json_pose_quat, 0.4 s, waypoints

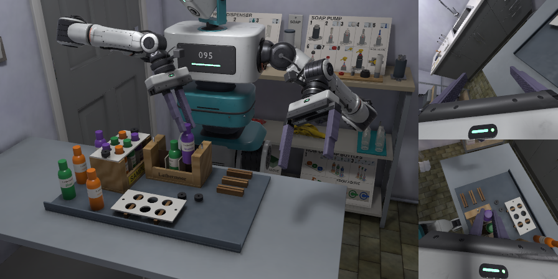R 397 22 1037, 27 45 -85, 86 -52 -1, 22. L 526 374 1054, 82 0 -57, -37 -76 -53, 128. Base. Camera 1412 439 1541, -85 -29 -45, -31 95 -2
{"right": {"position": [0.397, 0.022, 1.037], "rotation": [0.137, -0.838, -0.472, -0.236], "gripper": 0.022}, "left": {"position": [0.526, 0.374, 1.054], "rotation": [0.158, -0.833, 0.304, -0.434], "gripper": 0.128}, "base": [0.000, 0.000, 0.000]}

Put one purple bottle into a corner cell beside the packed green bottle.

{"right": {"position": [0.396, 0.021, 0.981], "gripper": 0.001}}
